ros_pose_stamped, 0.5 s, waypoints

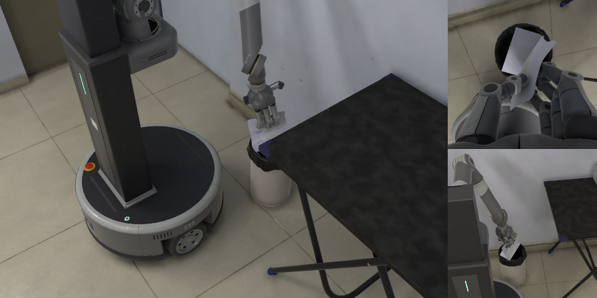R 442 -200 432, 13 -12 -98, -27 -96 8, 0, tips 0 -1 173, 30 23 177, 0 21 178, -30 1 177. Camera -508 -1282 1720, 40 58 -71, 81 -59 -2
pose: {position: {x: 0.4422, y: -0.2001, z: 0.4319}, orientation: {x: 0.987, y: -0.133, z: 0.074, w: 0.049}}
gripper: {position: 0.0000}
thumb: {thumb_x: 0.0000, thumb_y: -0.0010, thumb_z: 0.1733}
index: {index_x: 0.0303, index_y: 0.0227, index_z: 0.1769}
middle: {middle_x: 0.0000, middle_y: 0.0207, middle_z: 0.1775}
ring: {ring_x: -0.0303, ring_y: 0.0009, ring_z: 0.1767}

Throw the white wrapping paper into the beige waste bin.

pose: {position: {x: 0.4522, y: -0.2076, z: 0.3776}, orientation: {x: 0.991, y: -0.134, z: 0.019, w: 0.013}}
thumb: {thumb_x: 0.0000, thumb_y: 0.0012, thumb_z: 0.1724}
index: {index_x: 0.0303, index_y: 0.0234, index_z: 0.1769}
middle: {middle_x: 0.0000, middle_y: 0.0177, middle_z: 0.1764}
ring: {ring_x: -0.0303, ring_y: 0.0006, ring_z: 0.1767}
